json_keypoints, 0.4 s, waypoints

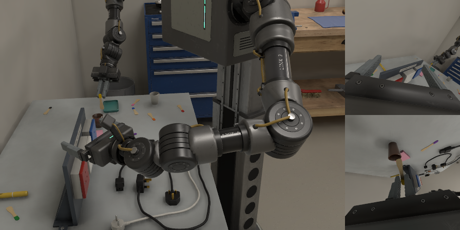R 326 -346 132, 55 58 -60, -72 69 0, 11. L 587 180 287, 28 -96 -7, -95 -29 11, 110. Base. Camera 847 971 753, -49 -74 -46, -83 56 -2
{"right": {"points": [259.4, -414.8, 204.5, 337.1, -356.4, 132.4, 314.5, -334.7, 132.4]}, "left": {"points": [553.7, 295.1, 295.9, 525.6, 161.6, 294.1, 649.3, 199.0, 280.2]}, "base": [0.0, 0.0, 0.000]}

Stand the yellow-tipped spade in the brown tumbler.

{"right": {"points": [279.7, -406.6, 201.9, 356.3, -347.2, 129.7, 335.7, -327.5, 129.7]}, "left": {"points": [553.9, 295.2, 295.8, 525.8, 161.7, 294.0, 649.5, 199.1, 280.1]}, "base": [0.1, 0.0, 0.000]}
